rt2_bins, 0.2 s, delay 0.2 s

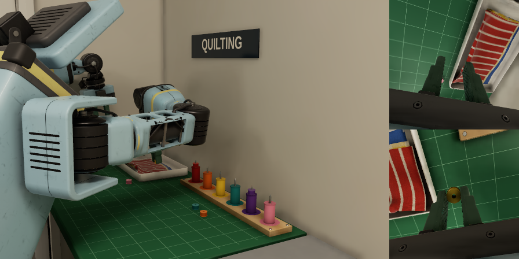R 625 -100 90, 12 -9 -99, -59 -80 0, 20. L 672 149 196, 15 -9 -98, 83 -53 17, 28. Base. Camera -528 -767 418, 90 41 -17, 42 -91 0

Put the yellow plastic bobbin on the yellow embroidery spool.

0 123 103 133 128 128 128 220 128 128 128 128 128 128 191 128 128 128
